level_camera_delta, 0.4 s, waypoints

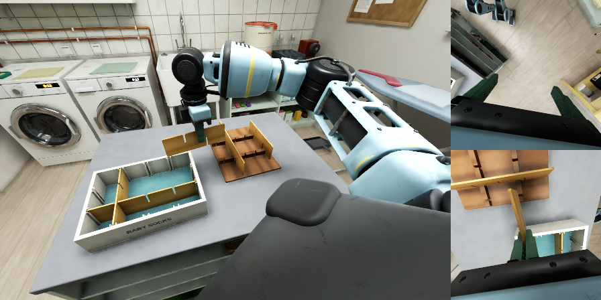R -78 322 431, 3 100 0, 40 -1 -92, 3. L -433 177 -201, 0 100 0, -69 0 -72, 110. Base. Head -46 41. Camera 468, 0 65 76, 100 0 0

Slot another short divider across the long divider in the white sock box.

R460500461500552499497 L500500500 B500500500
